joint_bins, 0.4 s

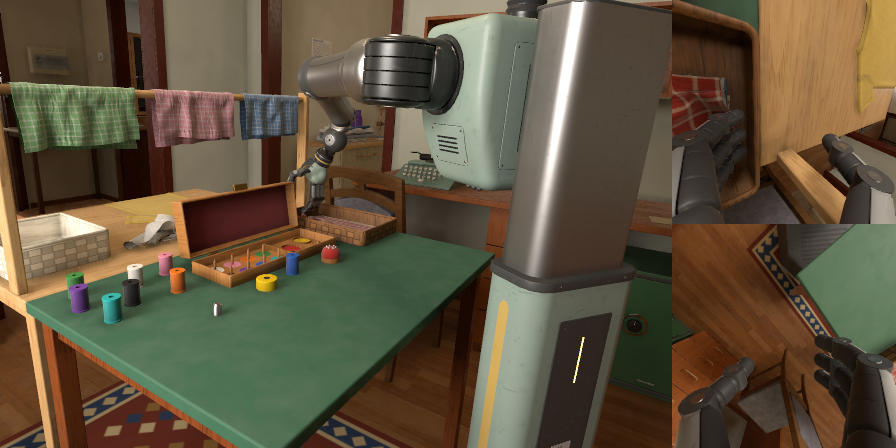R joints 125 57 -122 132 -76 12 72, 401 -271 171, -1 1 -100, 1 100 1, 69, tips 0 -44 145, 23 43 146, 0 43 147, -23 43 146. L joints 92 7 -118 53 -69 -15 -7, 751 187 72, 40 35 -84, 72 45 53, 88, tips 0 54 145, 23 -53 147, 0 -52 147, -23 -52 147. Torso joints 715. Base. Camera -614 621 389, 89 -37 -27, -37 -93 4

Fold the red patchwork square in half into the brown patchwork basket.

128 128 128 128 128 128 128 141 128 128 128 128 128 128 128 128 128 128 128 128 127 128 128 127 129 128 127 181 128 128 128 128 128 128 128 128 128 128 128 128 128 128 128 128
